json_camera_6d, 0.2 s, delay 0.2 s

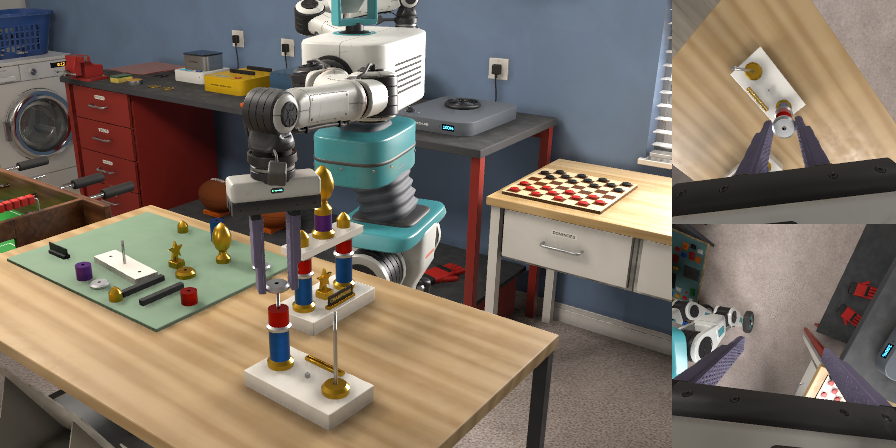R 209 -420 2269, 1 94 35, 44 -32 84, 128. L -88 87 1117, 1 94 35, -95 11 -28, 37. Base. Camera 1506, -1 -94 -35
{"right": {"position": [0.209, -0.420, 2.269], "rotation": [-0.897, -0.146, 0.418, 0.443, -0.323, 0.837], "gripper": 0.128}, "left": {"position": [-0.088, 0.087, 1.117], "rotation": [0.301, 0.335, -0.893, -0.954, 0.113, -0.279], "gripper": 0.037}, "base": [0.000, 0.000, 0.000]}

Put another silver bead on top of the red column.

{"right": {"position": [0.209, -0.420, 2.269], "rotation": [-0.897, -0.146, 0.418, 0.443, -0.323, 0.837], "gripper": 0.128}, "left": {"position": [-0.088, 0.109, 1.126], "rotation": [0.301, 0.336, -0.892, -0.954, 0.113, -0.280], "gripper": 0.000}, "base": [0.000, 0.000, 0.000]}
